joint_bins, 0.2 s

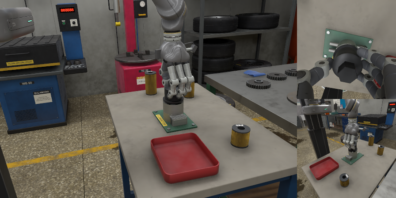R joints -29 58 -26 97 29 40 42, 615 89 126, 0 0 -100, 31 -95 0, 59, tips 0 -40 176, 30 31 177, 0 42 178, -30 31 177. Torso joints 909. Camera 438 -731 429, 10 92 -38, 99 -12 -5

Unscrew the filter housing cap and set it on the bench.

144 123 149 128 103 120 66 73 128 128 128 128 128 128 128 127 127 128 128 128 128
